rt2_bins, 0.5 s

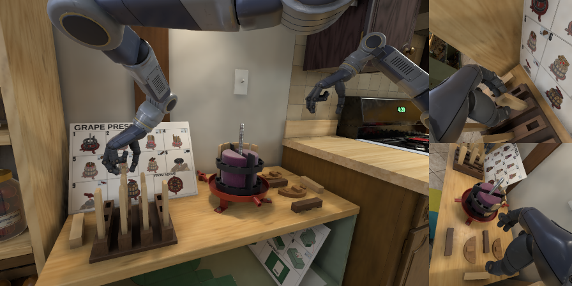R 388 -209 343, 0 0 -100, 50 87 0, 69, tips 15 4 124, 24 89 126, 6 88 125, -10 40 66, -21 39 59. L 499 444 157, 0 0 -100, -2 -100 0, 26, tips 15 -26 124, 23 -67 125, 6 -67 125, -10 -40 66, -21 -39 59. Base. Camera -131 421 383, 90 -38 -23, -38 -92 4

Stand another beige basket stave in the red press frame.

0 128 128 128 128 128 128 71 128 128 128 128 128 128 128 128 128 128 128 128 128 128 128 128 128 128 129 127 128 207 128 125 128 128 131 128 128 131 128 128 128 128 128 128 128 128 128 128
